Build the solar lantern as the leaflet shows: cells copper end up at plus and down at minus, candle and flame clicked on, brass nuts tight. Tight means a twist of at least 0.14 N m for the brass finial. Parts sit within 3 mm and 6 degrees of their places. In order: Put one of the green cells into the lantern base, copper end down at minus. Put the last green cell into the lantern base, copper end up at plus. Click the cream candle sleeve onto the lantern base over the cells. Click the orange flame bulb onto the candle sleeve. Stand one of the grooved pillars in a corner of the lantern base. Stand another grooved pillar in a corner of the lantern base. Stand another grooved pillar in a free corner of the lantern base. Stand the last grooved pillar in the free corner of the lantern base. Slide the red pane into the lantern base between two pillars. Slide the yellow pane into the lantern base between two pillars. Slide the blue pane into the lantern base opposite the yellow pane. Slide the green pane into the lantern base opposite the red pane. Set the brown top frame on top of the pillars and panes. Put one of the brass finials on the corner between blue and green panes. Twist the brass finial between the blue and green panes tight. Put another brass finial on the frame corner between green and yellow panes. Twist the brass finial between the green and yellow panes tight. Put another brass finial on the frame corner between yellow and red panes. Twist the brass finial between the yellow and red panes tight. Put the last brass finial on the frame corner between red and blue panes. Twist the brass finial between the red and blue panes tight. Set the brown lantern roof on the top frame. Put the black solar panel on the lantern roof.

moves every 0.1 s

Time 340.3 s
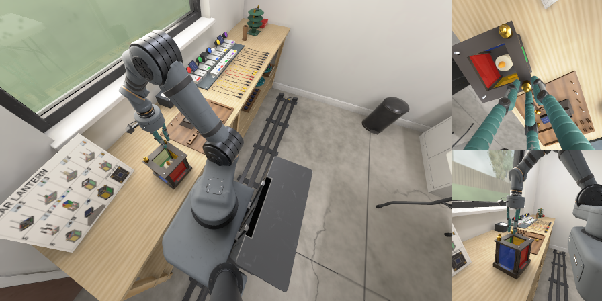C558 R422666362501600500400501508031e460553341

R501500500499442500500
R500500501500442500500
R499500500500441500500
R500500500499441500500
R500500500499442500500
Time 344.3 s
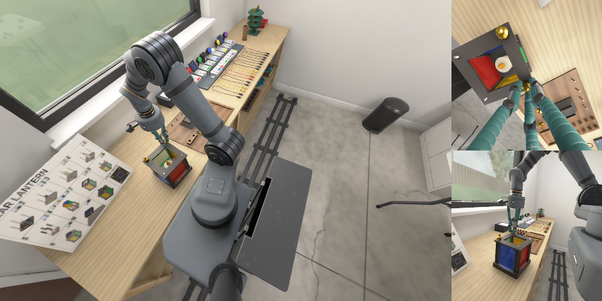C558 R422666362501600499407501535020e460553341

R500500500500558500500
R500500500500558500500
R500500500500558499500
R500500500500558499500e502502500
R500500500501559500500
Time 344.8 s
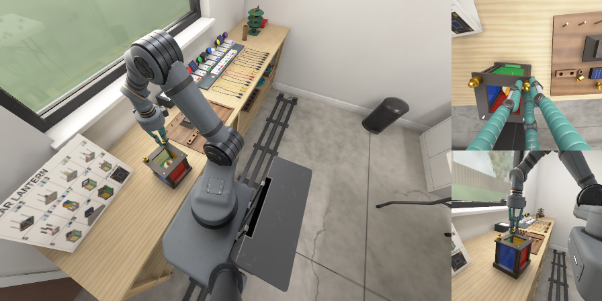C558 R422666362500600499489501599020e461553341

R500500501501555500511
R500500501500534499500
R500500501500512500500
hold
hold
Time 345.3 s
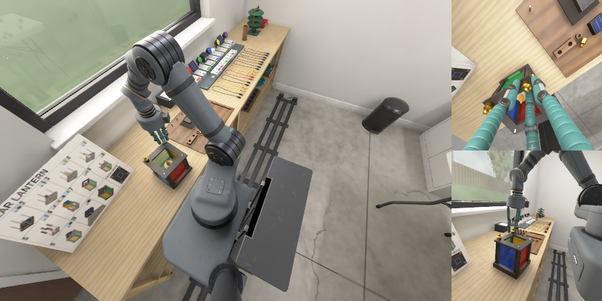C558 R422666362500600499541501591031e461553341

hold
hold
hold
hold
R500500500500475500500
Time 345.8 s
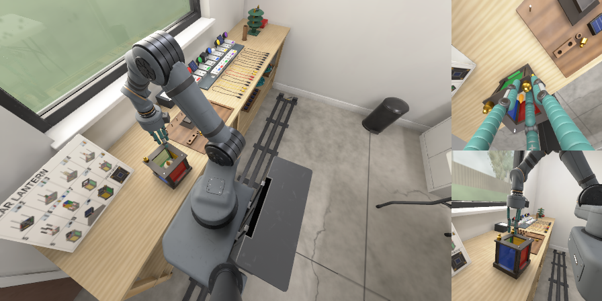C558 R422666362500600499541501591031e461553341

R500500500500451500500
R500500500500442500500
R500500500500442500500
R500500500500442500500
R500500500500442500500e500504500
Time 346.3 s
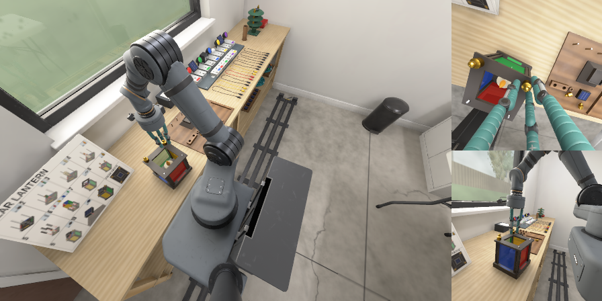C558 R422666362501600499435501576031e460553341

R500500500500441500500
R500500500499441500500
R499500500499442500500
R499500500500442500500
R500500500500442500500
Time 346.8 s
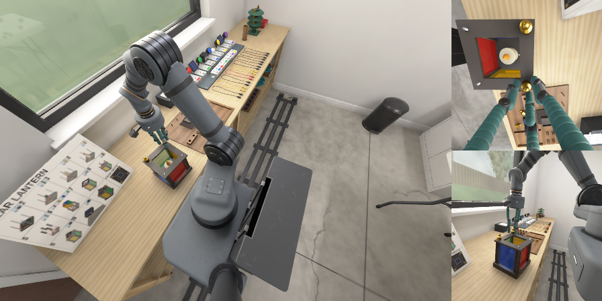C558 R422666362501600500401501486031e460553341

R501500500499442500500
R500500500499441500500
R500500500500441500500
R500500500500442500500e503502499
R500500500500442500500
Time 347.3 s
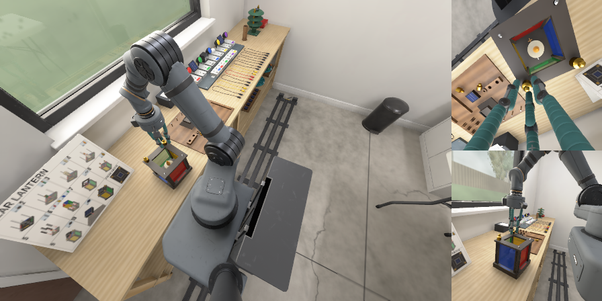C558 R422666362501600501468501405031e460553341

R501500500499442500500
R500500500499442500500
R499500500500442500500
R500500500500441500500
R500500500500441500500
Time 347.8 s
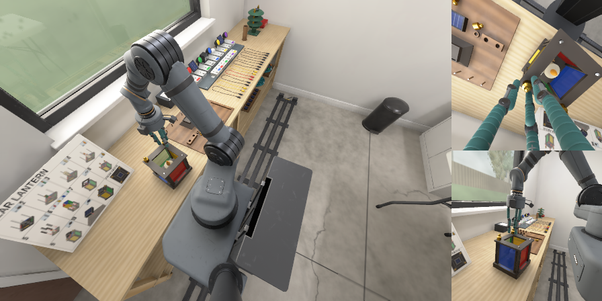C558 R422666362499600500578501437031e460552341

R500500500500442500500
R500500500500442500500
R500500500500446500469e500503501
R500500500500466500500
R501501500500488500500
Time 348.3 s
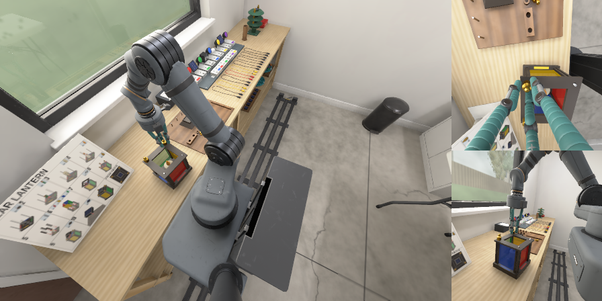C558 R422666362499600500599501517022e461552341

hold
hold
hold
hold
hold
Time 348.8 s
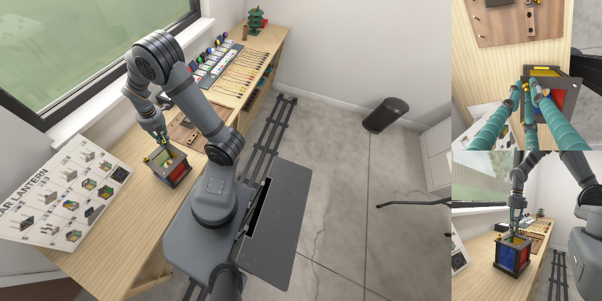C558 R422666362499600500599501517020e461552341

R500501500500504499500
R500501500500524499500
R500501500500546500500
R500501500500557500500
R500501500500558500500e500502500
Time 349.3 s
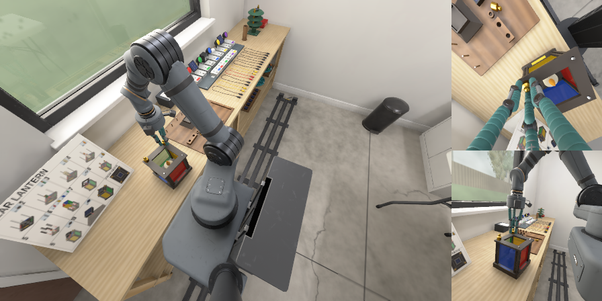C558 R422666362499600500587501450020e460552341

R500501500500558500500
R500501500500559500500
R500501501500559500500
R500501501500558499500
R500501501500558499500e499504501
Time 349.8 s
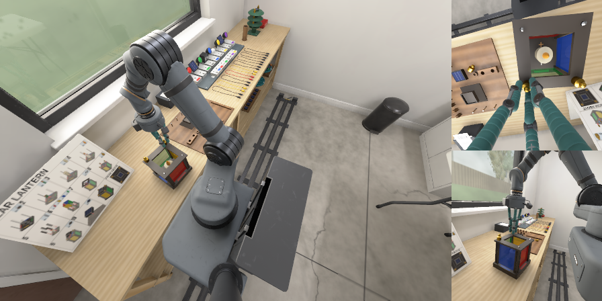C558 R422666362501600500495501400020e460552341

R500501501500559500500
R500501501501559500500
R500501501501558500500
R500501501501558500500
R500501501501559500500
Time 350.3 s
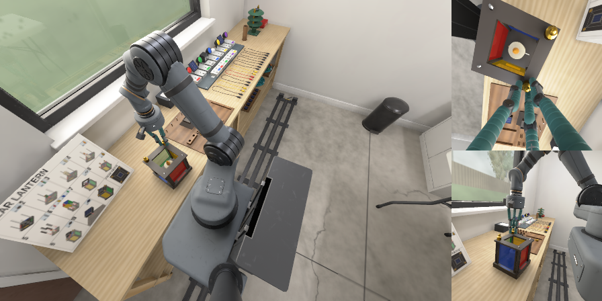C558 R422666362501600499408501460020e460553341

R500501501501559500500
R500501501501558500500
R500501501501558500500e502502500
R500501501501558499500
R500501501501559499500
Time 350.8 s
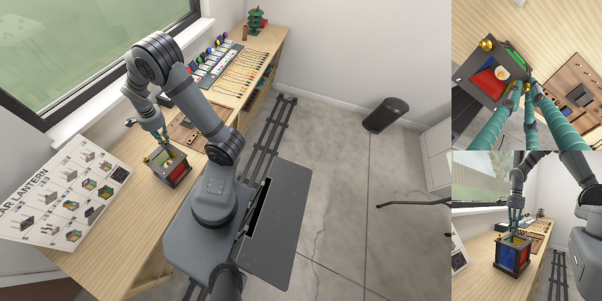C558 R422666362500600498423501564020e460553342

R500501501501559499500
R500501501501558499500
R500501501501558499500e500502499
R500501501501559499500
R500501501500555499511
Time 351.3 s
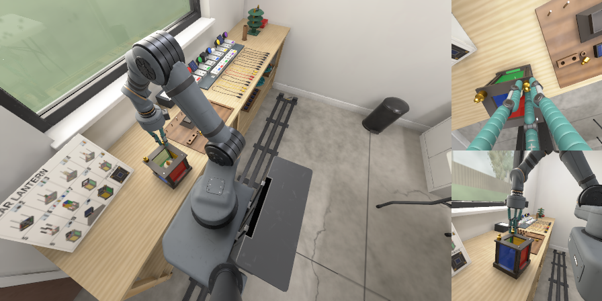C558 R422666362499600499522501598020e461553342

R500501501500534499500
hold
hold
hold
hold
hold
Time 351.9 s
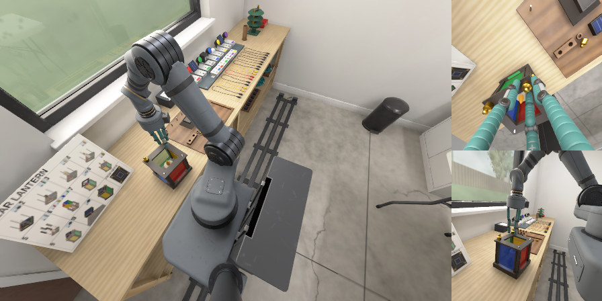C558 R422666362499600499540501592031e460553341

R500500500500476500500
R500500499500451500500
R500500500500442500500
R500500500500442500500
R500500500500442500500
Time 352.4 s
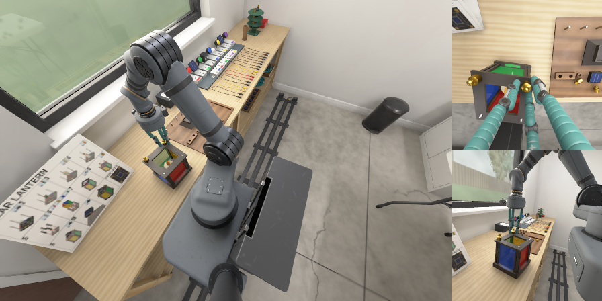C558 R422666362500600499463501593031e460553341

R500500500500442500500e502501499
R501500500500442500500
R501500500499441500500
R500500500499441500500
R499500500500442500500
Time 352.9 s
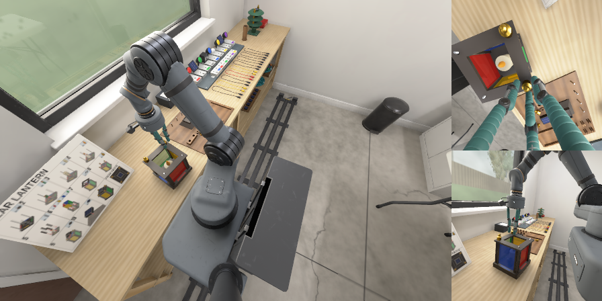C558 R422667362501600499400501508031e460553341

R500499500500442500500
R500499500500442500500
R500500500499442500500e502502500
R500501500499442500500
R500500500500441500500
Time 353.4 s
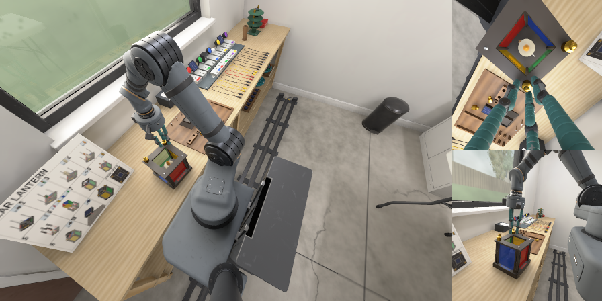C558 R422666362501600500448500415031e460553341

R500500500500441500500
R500500500500442500500
R500500500500442500500
R500500500500442500500
R500500500500442499500
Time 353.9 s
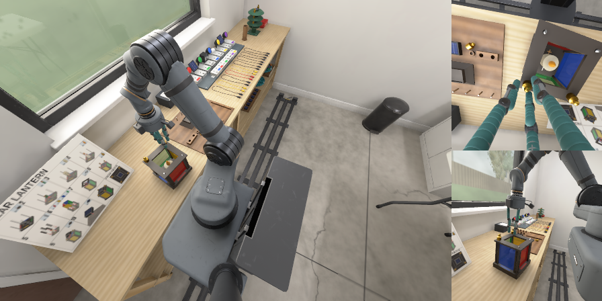C558 R422666362500600501543501410031e460552341

R500500500500441499500e501502500
R500500500499441500500
R501500500499442500500
R500500501500446500469
R499500500500466500500
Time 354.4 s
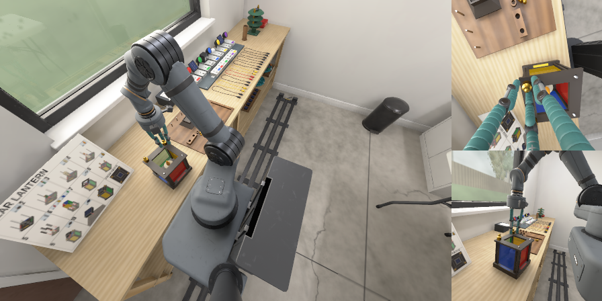C558 R422666362499600500600501507031e460553341

R500500500500488500500
R500500500
hold
hold
hold
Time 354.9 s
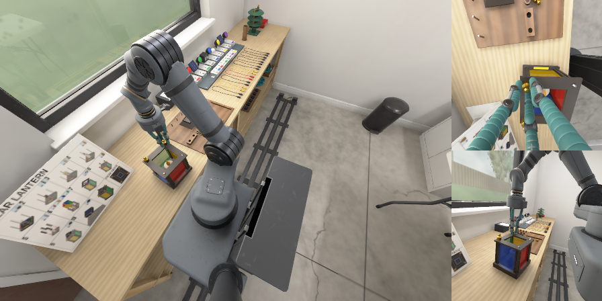C558 R422666362500600500599500517021e460553341

hold
R500500501500504500500
R500500501500524500500
R500500501501546500500
R500500501501557500500e501501499
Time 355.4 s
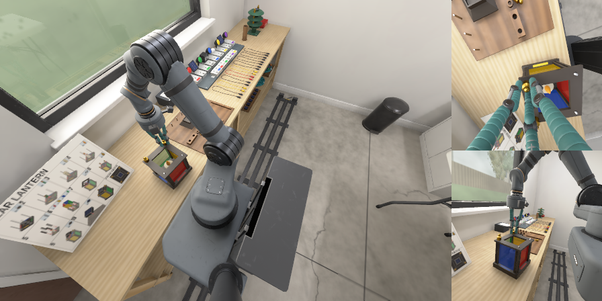C558 R422666362500600500600500492020e460552341

R500500501501559500500
R500500501501558500500
R500500501501558500500
R500500501501558500500
R500500501501558500500e502502499
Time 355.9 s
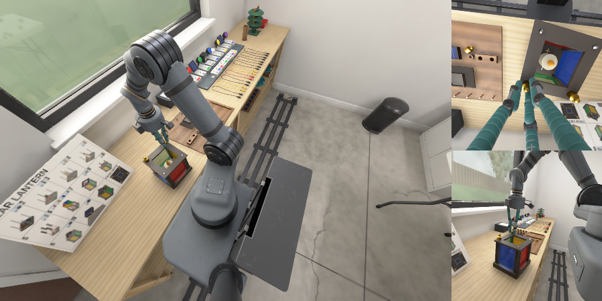C558 R422666362500600500538500408020e460553341

R500500501501559499500
R500500501501559499500
R500500501501558499500
R500500501501558499500
R500500501501559499500
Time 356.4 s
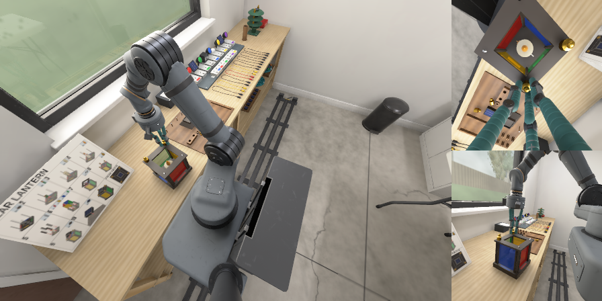C558 R422666362500600500427500432020e460553341

R500500501501559499500
R500500501501558499500e499502500
R501500501501558499500
R501500501500558499500
R500500500500559499500
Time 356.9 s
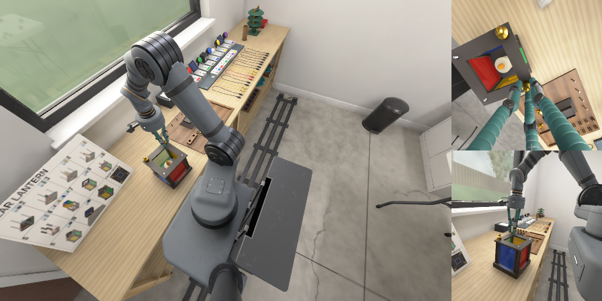C558 R422667362500600499403500524020e460553342

R500500500500559499500
R500500500500558499500e500502500
R500500500500558499500
R500500500500559499500
R500500500500559499500
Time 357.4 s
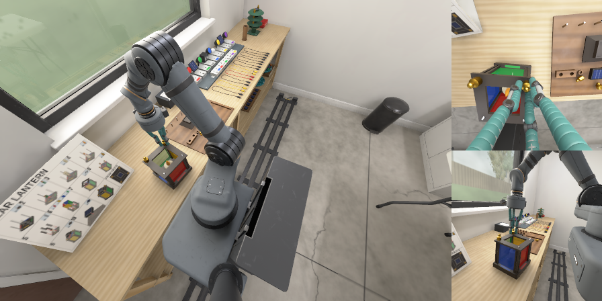C558 R422667362500600499490501599020e460553341

R500500500500554499511
R500500500500534500500
hold
hold
R500500500499500499500
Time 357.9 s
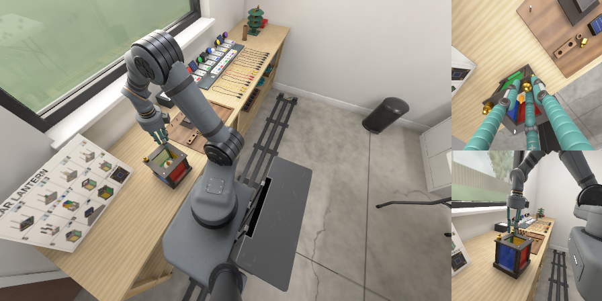C558 R422666362499600500541501591031e460553341

R500500500
R500501500
hold
hold
R500500500500475500500
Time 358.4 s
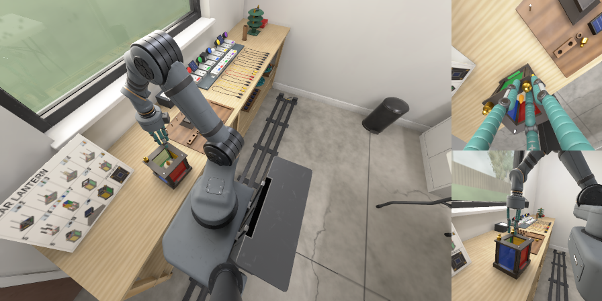C558 R422667362500600499541501591031e460553342

R500500500500451500500e502502499
R500500500500442500500
R501499500500442500500
R500499500499442500500
R500500500499441500500
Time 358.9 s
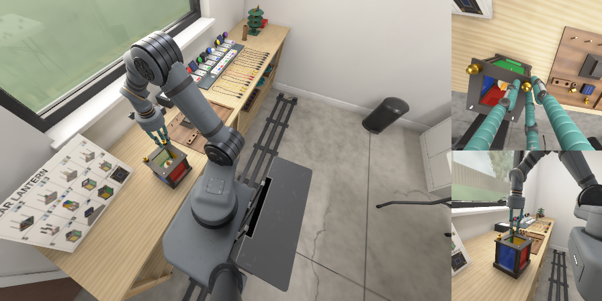C558 R422666362501600499453501588031e460553341

R500500500500441501500
R500500500500442501500
R500500500499442500500
R500500501500442499500e500504500
R500500501500442500500
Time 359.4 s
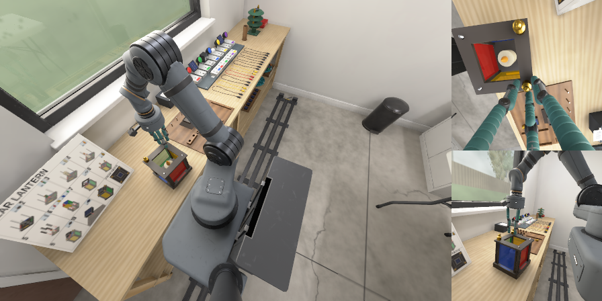C558 R422667362501600500401501486031e460553341

R501500499499441500500
R500500500499441500500
R499500500500442500500
R500500500500442500500
R500499500500442500500
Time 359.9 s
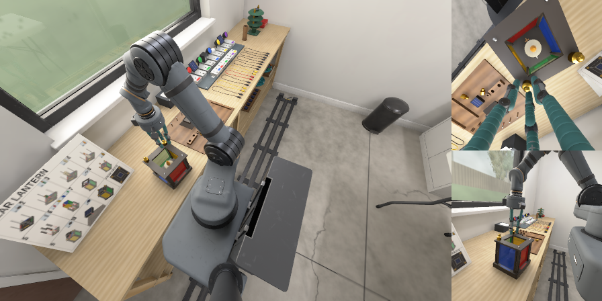C558 R422667362501600501468501405031e460553341

R500500500499442500500
R500500500499441500500
R500500500500441500500
R500500500500442500500e502503500
R500500500500442500500
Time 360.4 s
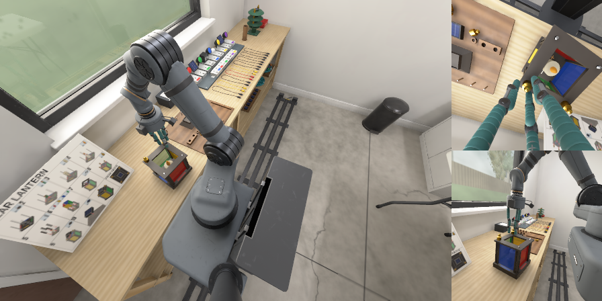C558 R422666362500600501570501429031e461553341

R500500500500442500500
R499500500500442500500
R500500500500445500469
R500500500500466500500
R501500500500488500500
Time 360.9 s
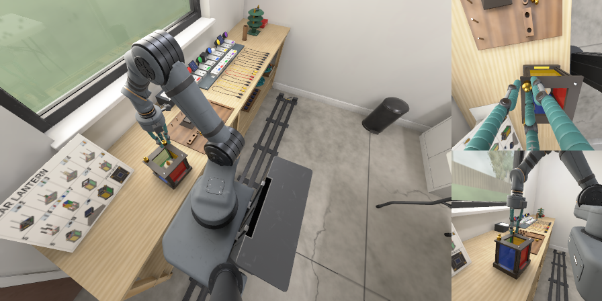C558 R422666362499600500599501516025e461553341

hold
hold
hold
hold
hold
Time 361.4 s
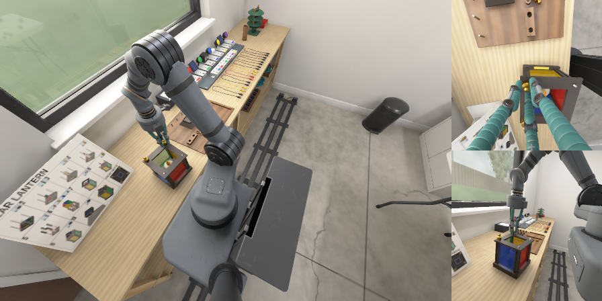C558 R422666362499600500598501517020e461553341

R500500501500504499500
R500500501500525499500
R500500501501547500500
R500500501501557500500e501503499
R500500501500558499500
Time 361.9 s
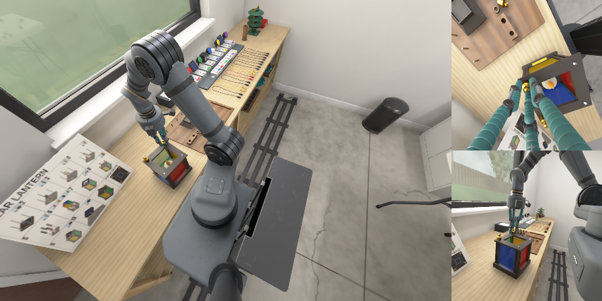C558 R422666362499600500592501460020e461553341

R500500501500558499500
R500500501500558499500
R500500501501558499500
R500500501500558499500
R500500501500559499500
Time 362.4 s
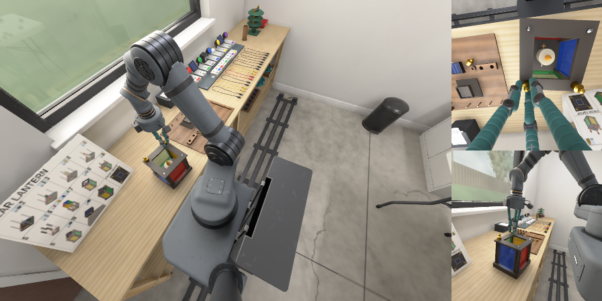C558 R422667362500600501506501400020e460553341

R500500501500559500500
R500500500500558500500e501502500
R500500500500558500500
R500500500500558500500
R500500500500559499500
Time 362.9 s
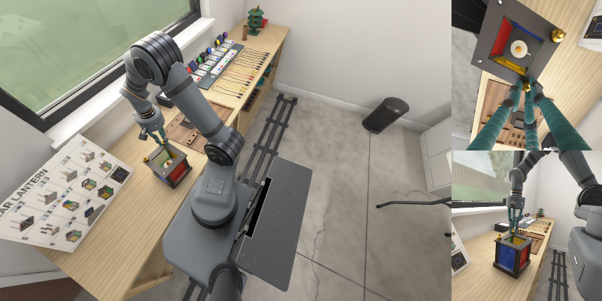C558 R422666362501600500414501450020e460553341

R500500500500559499500
R500500500500558500500
R500500500501558500500e501503500
R500501500501558500500
R500501500501559500500
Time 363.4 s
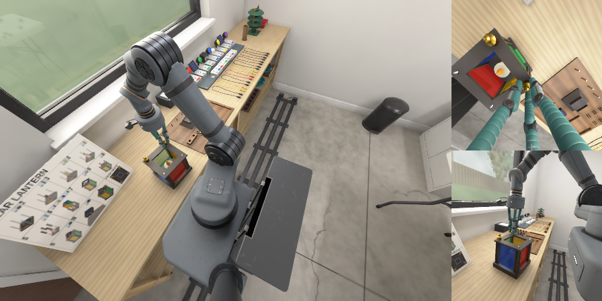C558 R422667362501600499416501554020e460553341

R500501500500559500500
R500501500500559500500
R500501500501560500500
R500501501501561500500
R499501501500557500500e503502500
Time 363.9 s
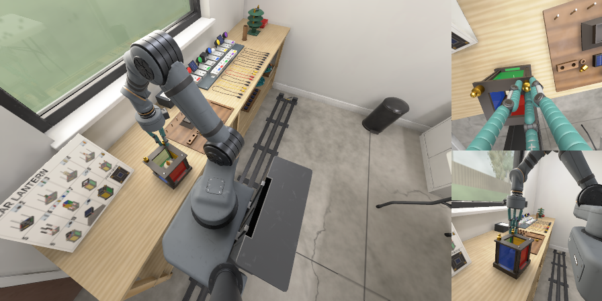C558 R422667362499600499509501600021e460553341

R500501500500537499500
R500501500
hold
hold
R500500500500501501513
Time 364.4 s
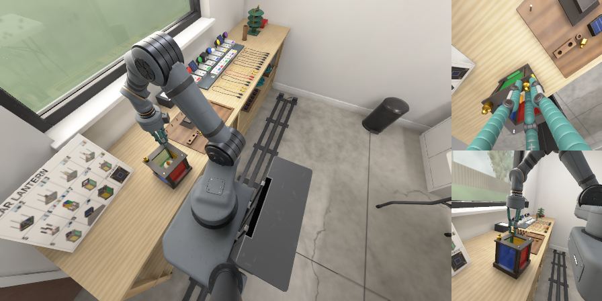C558 R422666362500600500540500592020e460553341

hold
hold
hold
hold
hold
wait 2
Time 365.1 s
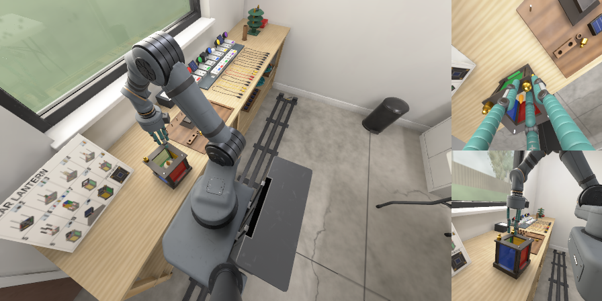C558 R422667362500600500540501592034e461553341

R500495500
R500489500
R500478500
R500469501
R500466500
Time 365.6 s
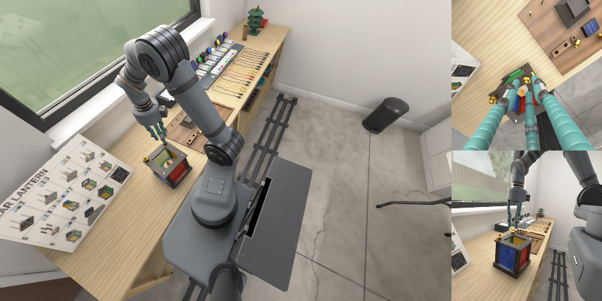C558 R422656362499600500540501592034e465549339

R500467500
R499475500
R499485500
R500494500
hold
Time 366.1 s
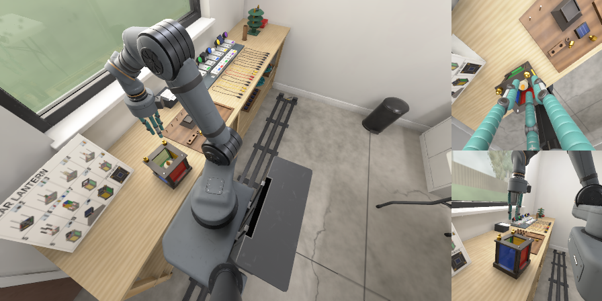C558 R422646362499600500540501592034e468546336

hold
R500500500
B500500499
B500500493
B500500481
B500501468
B500501455
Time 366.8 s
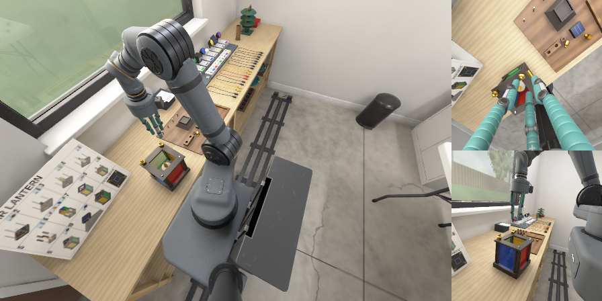C558 R422646362500600500540501592034e469546337

B500501445
B500501437
B500501430
B500501426
B500501426
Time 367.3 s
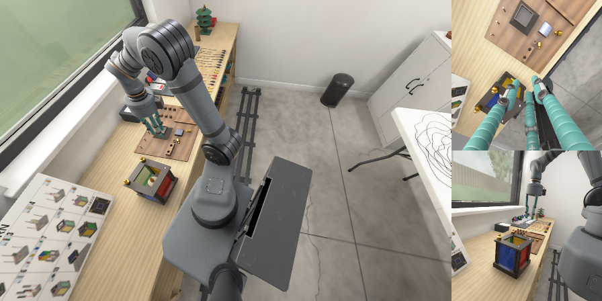C558 R422646362499600499540501592034e468546336

B500501428
B500501432
B499501438
B499500447
B500500458
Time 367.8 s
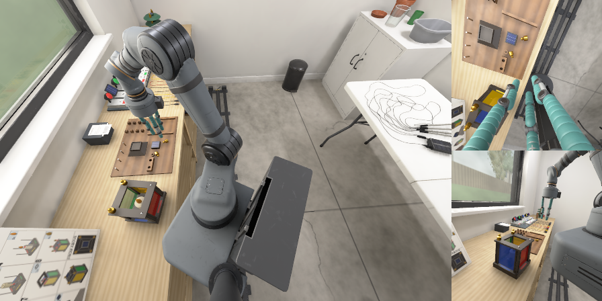C558 R422646362499600499540501592034e468546336

B500501470
B500501484
hold
hold
hold
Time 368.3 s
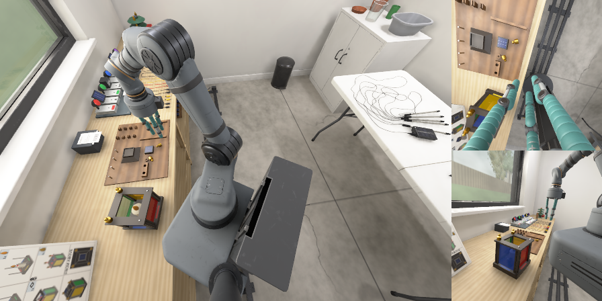C558 R422646362499600499540501592034e468546336

hold
R497504499500494501503
R494509499499487501500
R490516499498476502500
R485523498498466504500
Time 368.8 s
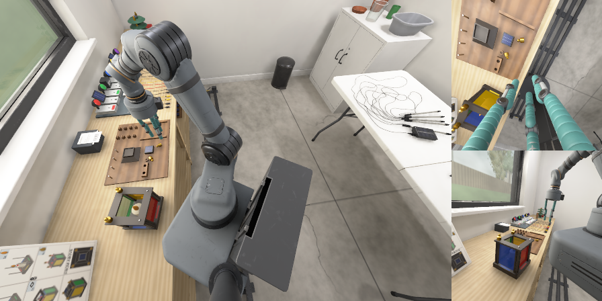C558 R419650362498600498521503598037e465547338

R482528498499459505500
R480530497499455506500
R479531497499453507500
R479531498500453508500
R479531498500453509500e487523511
